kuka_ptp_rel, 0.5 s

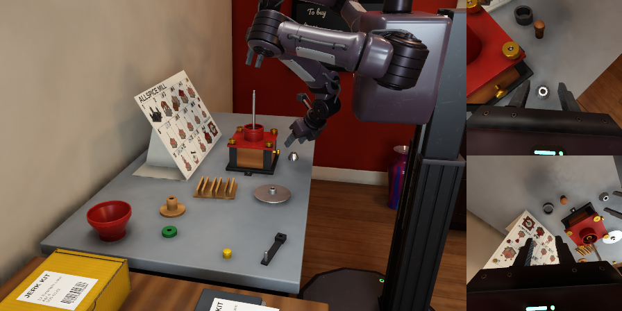R joints 144 65 -123 109 -81 25 80, 479 -296 302, 24 20 -95, -79 60 -7, 40. L joints 102 -6 -120 125 -48 -46 -15, 302 -123 67, 44 -46 -77, -73 -69 0, 52. Torso joints 703. Base. Camera 252 1127 553, 19 -90 -40, -98 -21 -1

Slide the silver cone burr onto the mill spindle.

L: PTP_REL {A1 -2.88, A2 -1.45, A3 -5.09, A4 -2.81, A5 6.14, A6 -2.79, A7 -4.23}
